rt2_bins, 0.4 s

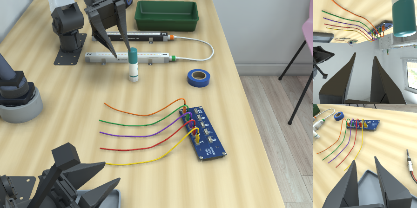R 253 -281 115, 62 65 -44, 68 -72 -12, 35. L 248 72 128, 48 -70 -53, 87 43 22, 33. Camera 329 -578 514, 1 76 -65, 100 0 1

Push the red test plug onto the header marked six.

0 137 134 154 65 102 179 190 172 106 153 114 193 132 255
